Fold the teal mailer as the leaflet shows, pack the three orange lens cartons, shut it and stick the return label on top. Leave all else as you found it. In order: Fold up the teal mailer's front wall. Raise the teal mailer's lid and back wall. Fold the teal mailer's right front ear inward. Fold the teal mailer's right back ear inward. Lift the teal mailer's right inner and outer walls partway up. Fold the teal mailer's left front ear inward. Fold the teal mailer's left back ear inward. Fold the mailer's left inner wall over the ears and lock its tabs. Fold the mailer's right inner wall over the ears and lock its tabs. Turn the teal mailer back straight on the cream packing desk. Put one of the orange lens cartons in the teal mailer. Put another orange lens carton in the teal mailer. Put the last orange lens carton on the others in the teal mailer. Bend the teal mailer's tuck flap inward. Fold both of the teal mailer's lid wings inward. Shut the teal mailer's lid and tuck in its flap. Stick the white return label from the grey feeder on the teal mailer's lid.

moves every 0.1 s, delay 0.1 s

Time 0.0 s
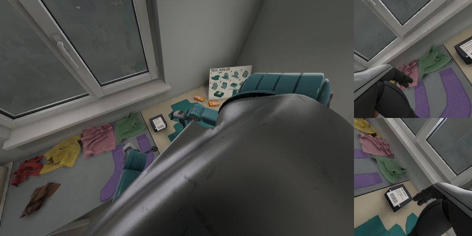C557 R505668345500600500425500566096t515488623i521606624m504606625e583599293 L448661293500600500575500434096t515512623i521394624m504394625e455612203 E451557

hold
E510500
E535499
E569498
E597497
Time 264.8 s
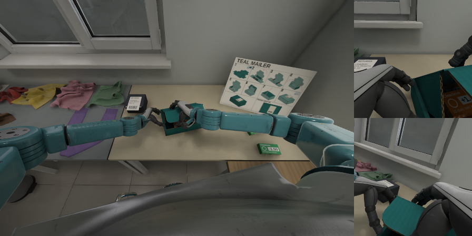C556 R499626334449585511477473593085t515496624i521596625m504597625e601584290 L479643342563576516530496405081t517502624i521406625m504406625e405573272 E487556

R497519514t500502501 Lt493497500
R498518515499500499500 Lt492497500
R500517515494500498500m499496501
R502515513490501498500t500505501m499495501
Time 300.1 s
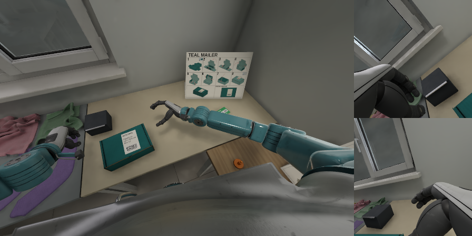C556 R476621332415547478466483593084t515497624i522597625m504596625e589593287 L398617298486595527545531416018t516469624i521436625m504437625e370556211 E487556

done
